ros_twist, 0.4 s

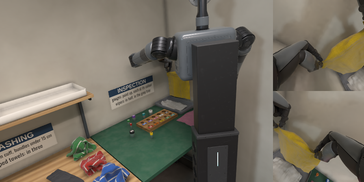R 561 -24 301, 24 6 -97, 71 -69 14, 0, tips 15 33 124, 23 46 124, 6 45 63, -14 43 56. L 715 93 302, 20 -4 -98, -60 78 -15, 0, tips 17 -33 123, 24 -48 124, 6 -45 63, -14 -43 57. Base. Camera -1007 341 770, 94 4 -34, -1 -99 -13

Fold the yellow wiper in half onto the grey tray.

right_twist: {linear: {x: -0.001, y: 0.000, z: -0.080}, angular: {x: 0.00, y: 0.00, z: 0.00}}
right_gripper: {position: 0.000}
right_thumb: {thumb_x: 0.000, thumb_y: 0.000, thumb_z: 0.000}
right_index: {index_x: 0.000, index_y: 0.000, index_z: 0.000}
right_middle: {middle_x: 0.000, middle_y: 0.000, middle_z: 0.000}
right_ring: {ring_x: 0.000, ring_y: 0.000, ring_z: 0.000}
left_twist: {linear: {x: 0.001, y: 0.000, z: -0.081}, angular: {x: 0.00, y: 0.00, z: 0.00}}
left_gripper: {position: 0.000}
left_thumb: {thumb_x: 0.000, thumb_y: 0.000, thumb_z: 0.000}
left_index: {index_x: 0.000, index_y: 0.000, index_z: 0.000}
left_middle: {middle_x: 0.000, middle_y: 0.000, middle_z: 0.000}
left_ring: {ring_x: 0.000, ring_y: 0.000, ring_z: 0.000}
cmd_vel: {linear: {x: 0.000, y: 0.000}, angular: {z: 0.000}}
